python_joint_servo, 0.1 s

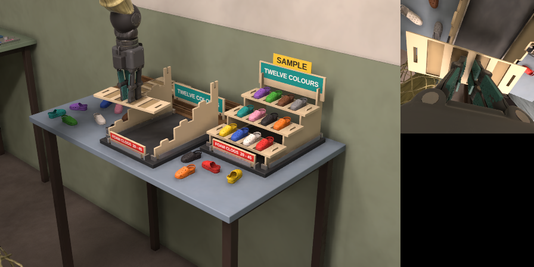R joints 156 10 1 126 -19 -31 -1, 586 -258 169, 0 0 -100, 25 -97 0, 16. Torso joints 615. Base. Camera -283 -1617 793, 58 69 -43, 76 -65 -2
arm.servo_j([2.717, 0.174, 0.021, 2.197, -0.324, -0.540, -0.021])
arm.gripper.move(0.016)
torso.move(0.615)
base.move(0.000, 0.000, 0.000)

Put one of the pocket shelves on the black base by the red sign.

arm.servo_j([2.662, 0.169, -0.048, 2.216, -0.306, -0.445, 0.030])
arm.gripper.move(0.008)
